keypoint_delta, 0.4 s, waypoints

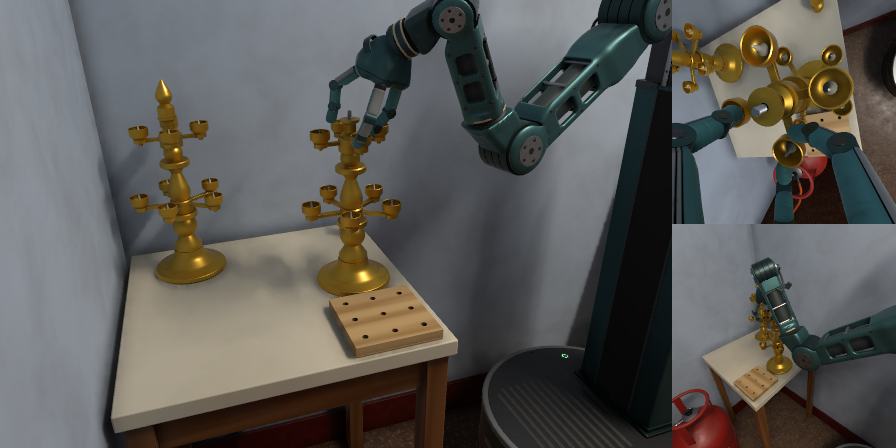R 32 219 883, -36 92 12, 79 37 -48, 57, tips 0 -56 152, 12 7 153, -35 20 153. Base. Camera 1252, -1 41 91, 100 3 0

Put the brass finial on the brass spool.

R500500500494497503506503496t500499500i503501500m494503500 B500500500
